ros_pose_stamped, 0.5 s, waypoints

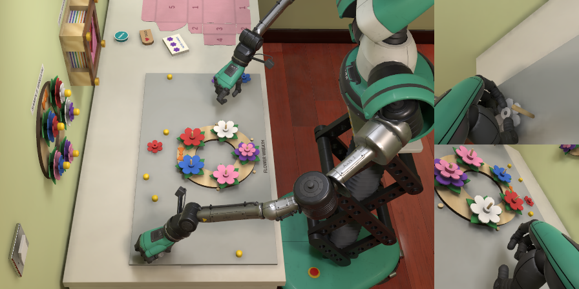R 425 -193 59, 1 0 -100, 72 69 1, 16, tips 17 25 107, 17 68 108, 6 43 74, -10 41 66, -21 39 59. L 652 369 10, 0 0 -100, -100 -10 0, 8, tips 17 -29 106, 18 -61 107, 6 -43 71, -10 -41 63, -21 -39 57. Base. Camera 521 1194 1491, -3 -64 -77, -100 1 2
right_pose: {position: {x: 0.4255, y: -0.1930, z: 0.0588}, orientation: {x: 0.391, y: 0.921, z: 0.005, w: 0.005}}
right_gripper: {position: 0.0158}
right_thumb: {thumb_x: 0.0173, thumb_y: 0.0249, thumb_z: 0.1068}
right_index: {index_x: 0.0170, index_y: 0.0683, index_z: 0.1079}
right_middle: {middle_x: 0.0058, middle_y: 0.0432, middle_z: 0.0737}
right_ring: {ring_x: -0.0097, ring_y: 0.0408, ring_z: 0.0656}
right_little: {little_x: -0.0215, little_y: 0.0392, little_z: 0.0592}
left_pose: {position: {x: 0.6516, y: 0.3691, z: 0.0097}, orientation: {x: -0.742, y: 0.671, z: 0.002, w: 0.001}}
left_gripper: {position: 0.0078}
left_thumb: {thumb_x: 0.0173, thumb_y: -0.0294, thumb_z: 0.1058}
left_index: {index_x: 0.0181, index_y: -0.0611, index_z: 0.1070}
left_middle: {middle_x: 0.0063, middle_y: -0.0434, middle_z: 0.0710}
left_ring: {ring_x: -0.0098, ring_y: -0.0410, ring_z: 0.0631}
left_little: {little_x: -0.0215, little_y: -0.0394, little_z: 0.0571}
base: {forward: 0.0000, left: 0.0000, turn_left: 0.000}

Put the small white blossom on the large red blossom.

right_pose: {position: {x: 0.4544, y: -0.3027, z: 0.0371}, orientation: {x: 0.411, y: 0.912, z: 0.006, w: 0.004}}
right_thumb: {thumb_x: 0.0169, thumb_y: 0.0254, thumb_z: 0.1063}
right_index: {index_x: 0.0170, index_y: 0.0686, index_z: 0.1078}
right_middle: {middle_x: 0.0057, middle_y: 0.0432, middle_z: 0.0738}
right_ring: {ring_x: -0.0097, ring_y: 0.0408, ring_z: 0.0657}
right_little: {little_x: -0.0211, little_y: 0.0393, little_z: 0.0588}
left_pose: {position: {x: 0.6511, y: 0.3649, z: 0.0699}, orientation: {x: -0.736, y: 0.677, z: 0.002, w: 0.001}}
left_gripper: {position: 0.0075}
left_thumb: {thumb_x: 0.0173, thumb_y: -0.0296, thumb_z: 0.1058}
left_index: {index_x: 0.0179, index_y: -0.0606, index_z: 0.1074}
left_middle: {middle_x: 0.0063, middle_y: -0.0434, middle_z: 0.0715}
left_ring: {ring_x: -0.0098, ring_y: -0.0410, ring_z: 0.0634}
left_little: {little_x: -0.0210, little_y: -0.0393, little_z: 0.0575}
base: {forward: 0.0000, left: -0.0001, turn_left: 0.000}
